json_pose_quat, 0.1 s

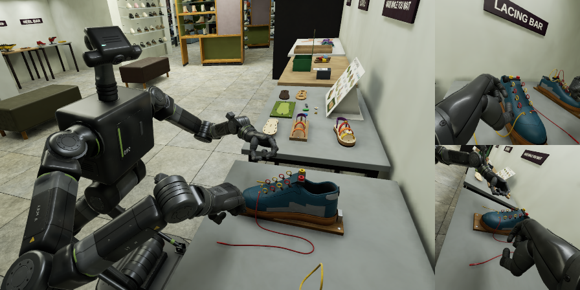R 504 -179 127, 12 26 -96, 47 83 28, 6, tips 17 32 106, 18 62 107, 6 43 74, -10 40 66, -22 39 60. L 550 83 137, 22 -83 -51, -91 1 -40, 4, tips 18 -33 107, 18 -61 108, 6 -43 74, -10 -40 66, -21 -39 60. Base. Camera 668 -660 607, -31 82 -47, 94 32 -6
{"right": {"position": [0.504, -0.179, 0.127], "rotation": [0.023, 0.251, 0.957, 0.142], "gripper": 0.006, "thumb": [0.017, 0.032, 0.106], "index": [0.018, 0.062, 0.107], "middle": [0.006, 0.043, 0.074], "ring": [-0.010, 0.040, 0.066], "little": [-0.022, 0.039, 0.060]}, "left": {"position": [0.550, 0.083, 0.137], "rotation": [0.199, 0.538, -0.682, 0.453], "gripper": 0.004, "thumb": [0.018, -0.033, 0.107], "index": [0.018, -0.061, 0.108], "middle": [0.006, -0.043, 0.074], "ring": [-0.010, -0.040, 0.066], "little": [-0.021, -0.039, 0.060]}, "base": [0.000, 0.000, 0.000]}

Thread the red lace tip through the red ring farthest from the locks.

{"right": {"position": [0.500, -0.178, 0.108], "rotation": [0.012, 0.144, 0.986, 0.079], "thumb": [0.017, 0.031, 0.106], "ring": [-0.010, 0.040, 0.067]}, "left": {"position": [0.550, 0.084, 0.137], "rotation": [0.198, 0.536, -0.683, 0.455], "middle": [0.006, -0.044, 0.074], "ring": [-0.010, -0.041, 0.066]}}
